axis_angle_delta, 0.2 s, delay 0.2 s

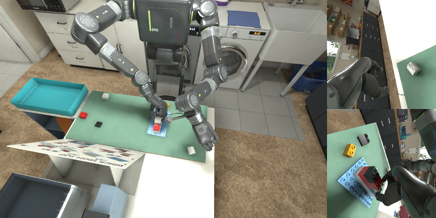R 501 56 71, 58 -1 -82, 1 100 -1, 15, tips 14 26 124, 15 67 125, 7 45 62, -10 43 56, -22 42 51. L 599 299 107, -20 44 -87, -92 -40 1, 31, tips 15 -15 124, 15 -78 125, 6 -43 74, -10 -41 66, -21 -39 60. Base. Camera 930 170 781, -57 -11 -81, -18 98 -1

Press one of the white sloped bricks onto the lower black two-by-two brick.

right position: 0.2 0.0 0.1; rotation: -0.85 0.52 -0.02 0.2; gripper: 2.1; thumb: 0.0 -0.5 0.0; index: 0.0 0.5 0.0; middle: 0.0 0.0 0.1; ring: 0.0 0.0 0.0; little: 0.0 0.0 0.0
left position: 1.4 -4.3 -2.2; rotation: 0.63 -0.18 -0.76 0.1; gripper: 3.1; thumb: -0.1 0.0 0.0; index: 0.0 0.0 0.0; middle: 0.0 0.0 0.0; little: 0.0 0.0 0.0
base: 0.0 0.0 0.0
